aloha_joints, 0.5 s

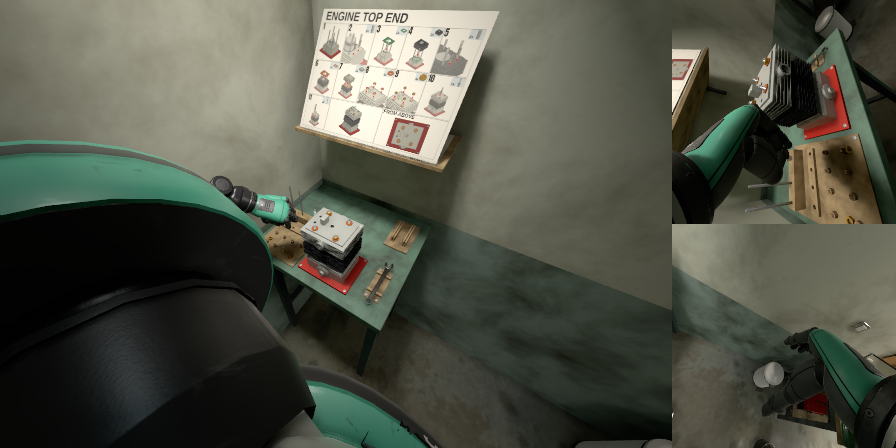R joints 18 73 28 112 78 -103 14, 378 -440 493, 0 0 -100, 100 0 0, 96, tips 15 -12 123, 21 106 124, 4 106 125, -13 107 122, -28 104 102. L joints -35 35 45 104 91 -68 -96, 313 496 146, 41 14 -90, -54 83 -12, 0, tips 21 -44 80, 17 -48 125, 6 -44 74, -10 -40 67, -23 -39 60. Torso joints 405. Base. Head 43 45. Camera 64 55 641, 51 48 -71, 68 -73 -1
[-0.616, 0.618, 0.780, 1.818, 1.589, -1.181, -1.670, 0.00, 0.021, -0.044, 0.080, 0.017, -0.048, 0.125, 0.006, -0.044, 0.074, -0.010, -0.040, 0.067, -0.023, -0.039, 0.060, 0.314, 1.270, 0.490, 1.961, 1.355, -1.798, 0.243, 1.00, 0.015, -0.012, 0.123, 0.021, 0.106, 0.124, 0.004, 0.106, 0.125, -0.013, 0.107, 0.122, -0.028, 0.104, 0.102, 0.405, 0.000, 0.000, 0.000, 0.751, 0.784]

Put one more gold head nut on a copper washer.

[-0.580, 0.304, 0.723, 1.697, 1.643, -1.029, -2.242, 0.00, 0.021, -0.044, 0.080, 0.017, -0.048, 0.125, 0.006, -0.044, 0.074, -0.010, -0.040, 0.066, -0.023, -0.039, 0.060, 0.314, 1.271, 0.489, 1.961, 1.355, -1.797, 0.244, 1.00, 0.015, -0.012, 0.123, 0.021, 0.106, 0.124, 0.004, 0.106, 0.125, -0.013, 0.107, 0.122, -0.028, 0.104, 0.102, 0.405, 0.000, 0.000, 0.000, 0.751, 0.784]
